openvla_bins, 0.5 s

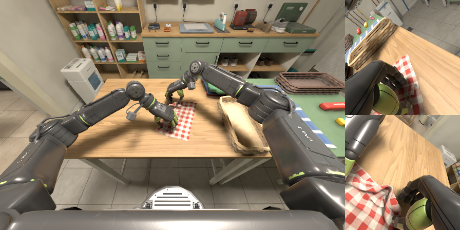R 13 -75 646, 2 67 74, -98 -14 16, 34, tips 15 22 124, 21 72 125, 4 71 125, -13 72 121, -28 73 109. L -30 58 550, 4 64 77, -98 -12 15, 33, tips 15 -23 124, 21 -71 125, 4 -71 126, -12 -72 121, -28 -74 109. Base. Head 0 50. Camera 479, 0 -64 -77

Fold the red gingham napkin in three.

130 129 128 128 128 128 56 129 134 127 128 124 128 128 125 128 128 124 128 129 124 128 128 128 128 129 127 129 55 129 121 127 128 133 127 128 132 127 128 133 128 128 133 128 128 128 128 128 128
